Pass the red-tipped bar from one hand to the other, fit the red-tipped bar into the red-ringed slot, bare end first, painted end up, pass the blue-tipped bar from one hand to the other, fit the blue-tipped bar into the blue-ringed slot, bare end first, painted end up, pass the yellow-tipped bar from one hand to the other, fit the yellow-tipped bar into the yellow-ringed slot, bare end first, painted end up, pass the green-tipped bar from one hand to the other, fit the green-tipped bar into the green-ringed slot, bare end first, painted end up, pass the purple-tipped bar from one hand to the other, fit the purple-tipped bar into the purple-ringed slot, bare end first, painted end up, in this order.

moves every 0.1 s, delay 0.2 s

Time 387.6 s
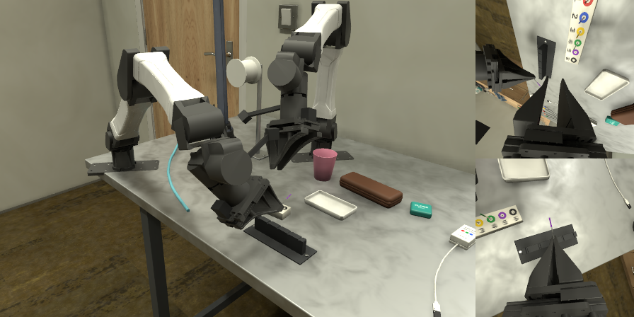C524 R522593402566573518556468423001 L522583426492585449574540555022

R498477515514502486500 L508476487482511506500
R497479515513501488500 L508478489482511505500
R496482512510500490500 L507483490484509503500
R497487508507500493500 L504489490487508502500
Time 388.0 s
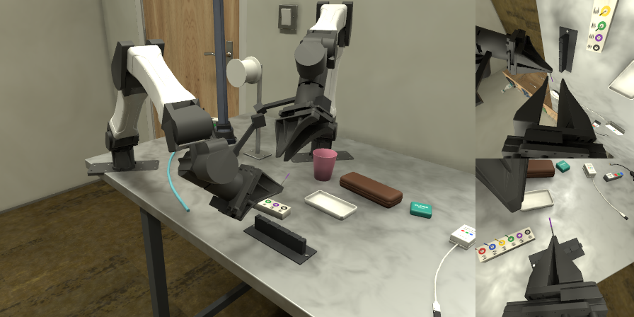C524 R521585408578556528548474416001 L525574421475571434575557533022

R498493504 L500496492492505501500
L497502495496503500500
L497503497
hold
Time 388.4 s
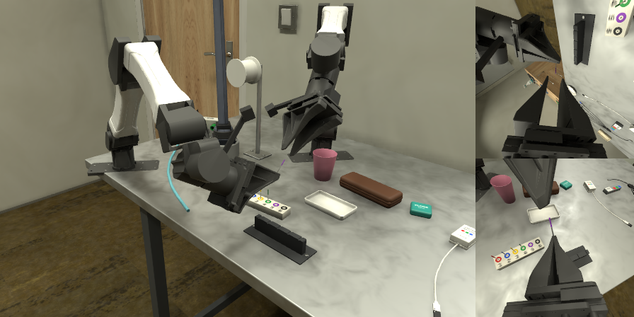C524 R520582411582548532546477414001 L526571418468561427576562519022

hold
hold
L498503497
L497507495500499500500
L495510494500499499500
